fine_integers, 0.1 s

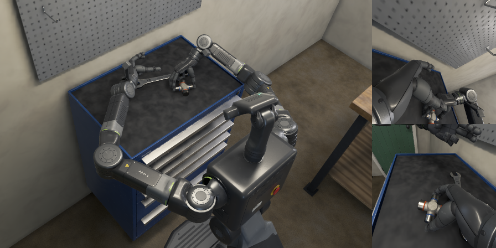R 544 -200 19, -44 26 -86, 52 85 -1, 83, tips 9 -4 124, 24 94 125, 7 94 125, -10 43 56, -22 42 51. L 633 -70 178, -10 -99 -12, -99 9 13, 96, tips 15 12 123, 24 -106 124, 7 -107 125, -10 -40 66, -22 -39 59. Base. Camera -267 703 1248, 41 -48 -78, -68 -73 10
54387,-20042,1881,-7140,-25231,-1850,8268,878,-359,12431,2430,9383,12550,736,9435,12518,-1043,4276,5596,-2181,4183,5110,63291,-6955,17765,12835,-12461,9874,9600,1461,1169,12294,2419,-10581,12408,680,-10655,12547,-982,-4027,6552,-2162,-3943,5911,0,0,0

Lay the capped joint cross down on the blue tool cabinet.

54407,-20041,1816,-7143,-25226,-1832,9600,1341,-947,12377,2427,10037,12543,638,10797,12474,-1042,4122,6117,-2076,3967,5574,63322,-6939,17752,12840,-12458,9870,9600,1468,1116,12345,2412,-10588,12405,674,-10676,12544,-987,-4021,6541,-2140,-3944,5883,0,5,3
